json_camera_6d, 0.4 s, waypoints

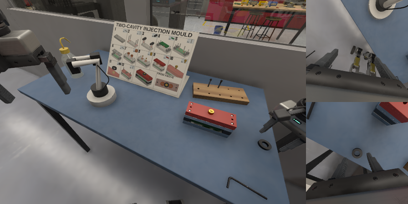R 397 120 392, 0 71 71, -32 -67 67, 58. L -269 -22 279, 0 70 71, 97 -18 18, 110. Base. Camera 1254, 0 -70 -71
{"right": {"position": [0.397, 0.120, 0.392], "rotation": [-0.948, 0.223, -0.228, -0.319, -0.673, 0.667], "gripper": 0.058}, "left": {"position": [-0.269, -0.022, 0.279], "rotation": [-0.259, -0.688, 0.679, 0.966, -0.183, 0.182], "gripper": 0.110}, "base": [0.000, 0.000, 0.000]}

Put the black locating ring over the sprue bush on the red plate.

{"right": {"position": [0.397, 0.145, 0.419], "rotation": [-0.951, 0.221, -0.218, -0.310, -0.681, 0.664], "gripper": 0.058}, "left": {"position": [-0.270, -0.022, 0.279], "rotation": [-0.259, -0.687, 0.679, 0.966, -0.183, 0.183], "gripper": 0.110}, "base": [0.000, 0.000, 0.000]}
